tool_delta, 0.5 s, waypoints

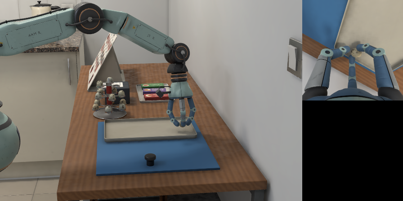R 110 587 1595, 8 97 -24, -2 25 97, 22, tips 0 -16 146, 19 9 147, -18 8 146. Base. Camera 637, 0 30 95, 100 1 0

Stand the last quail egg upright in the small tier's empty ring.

R526508412488531549485t500500500i495499498m505499498 B500500500
